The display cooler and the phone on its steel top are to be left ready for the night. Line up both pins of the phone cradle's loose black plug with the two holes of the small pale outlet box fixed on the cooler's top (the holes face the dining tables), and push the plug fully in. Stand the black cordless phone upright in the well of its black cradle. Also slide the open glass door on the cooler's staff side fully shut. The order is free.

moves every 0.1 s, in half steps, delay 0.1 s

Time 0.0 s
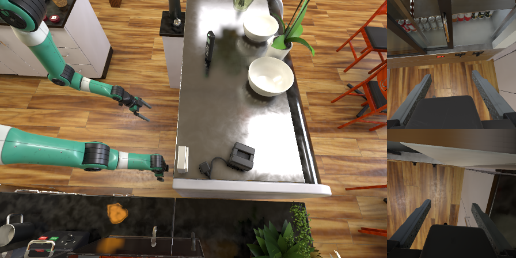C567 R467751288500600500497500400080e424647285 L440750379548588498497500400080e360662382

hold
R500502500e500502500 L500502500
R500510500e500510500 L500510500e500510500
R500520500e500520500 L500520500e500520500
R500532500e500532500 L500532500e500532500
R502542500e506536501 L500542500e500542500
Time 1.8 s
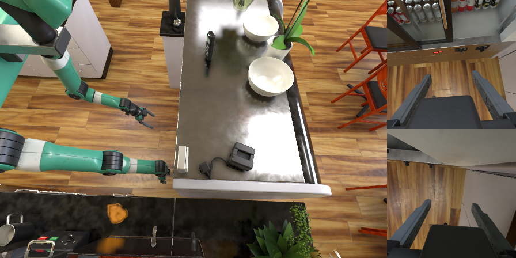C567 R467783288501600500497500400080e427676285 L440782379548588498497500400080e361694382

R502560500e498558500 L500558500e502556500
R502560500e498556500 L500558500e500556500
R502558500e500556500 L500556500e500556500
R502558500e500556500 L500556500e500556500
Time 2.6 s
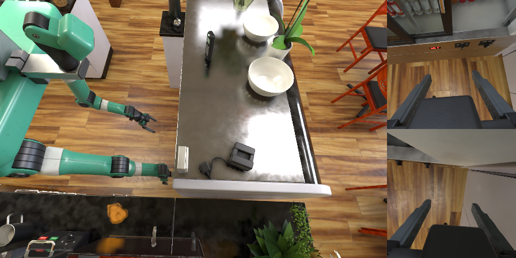C567 R467803288501600500497500400080e427696285 L440803379548588498497500400080e361714381

R502552500e498558500 L500550500e496556500
R502544500e478572498 L500542500e494550499
R502532500e478558498 L500530500e494538499
R500518500e482536498 L500518500e498522500
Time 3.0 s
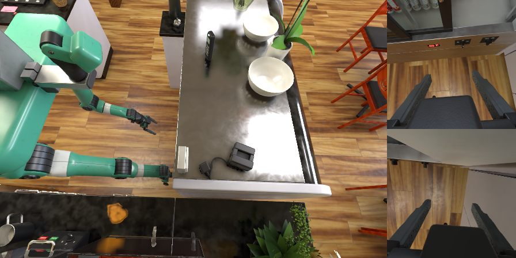C567 R467812288500600500497500400080e424708285 L440811379548588498497500400080e360723382

R500508500e496512500
Re500502500
hold
hold
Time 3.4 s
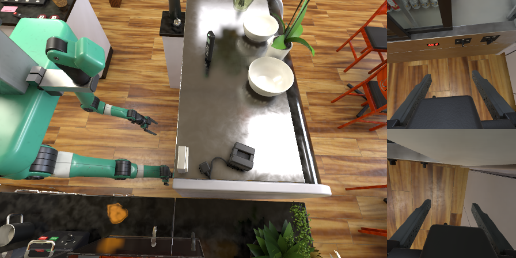C567 R467813288500600500497500400080e424709285 L440812379548588498497500400080e360724382

hold
R504508496499500492500 L518490500498500496466
R511514495500502484500 L536478500497500492500
R514518497501500472500 L558462500495502487500
R520512504504498464500 L568454501495504485500
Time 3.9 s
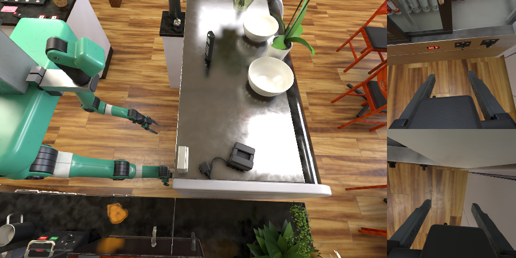C567 R469815288507600500496500400080e419713284 L445809379551586497496498400050e361724381

R519496510506496458500 L570452503495506485500
R518480516508494457500 L566454503497508486500
R512458519510492457500 L562458504497510486500
R508442521510490457500 L556460506499510488500
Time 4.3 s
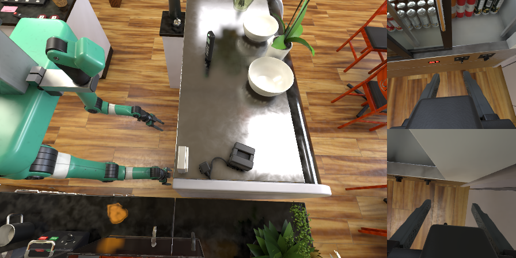C567 R472813290531595505500505400080e401722283 L457801379558581493492497400046e366725380

R500422518508490457500 L554460506499512488500
R497406514508492457500 L550462505499512488500
R489390509506494458500 L550462505499512486500
R484380500506498460500 L548462505499512486500
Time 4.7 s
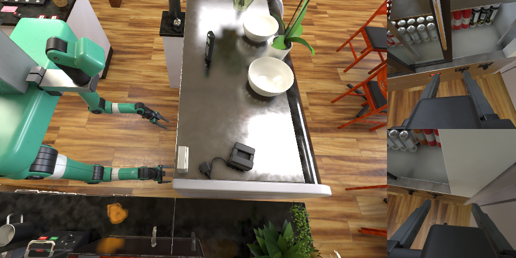C567 R471798293553584511507509401080e381726281 L465795380563577488484497401046e370726379

R479376490504502464500 L546460507499512486500
R476376479503506466500 L544460506499512486500
R473378467501512470500 L542458506499512486500
R470382457501518474500 L544456505500510484500
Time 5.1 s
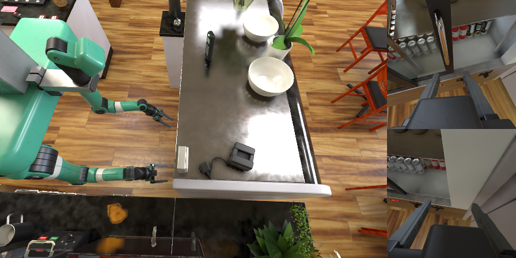C567 R467776290569571511506509401080e364726281 L473788381568571483477498403046e374726380

R470388443500526476500 L542452506498510484500
R469398434500532480500 L542452506498508484500
R474420437500530484500 L534458505497508486500
R479444446499526488500 L524468502497506488500
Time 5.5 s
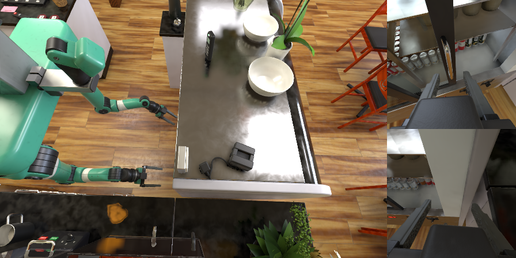C567 R461758280578562499491510401080e353723281 L480780382573564478472500404046e377726380

R490470465 L514480501
R496486481500510496500
L502498500
R500500500500502500500
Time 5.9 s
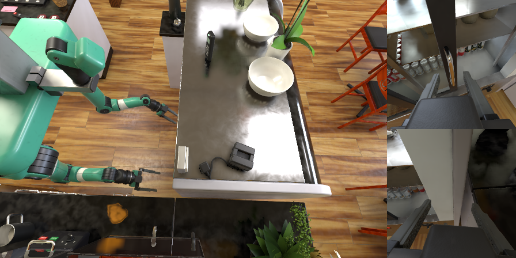C567 R460754275580560493484510402080e350722282 L482777382575561476470500405046e378726381

hold
hold
L512510497
L525520493
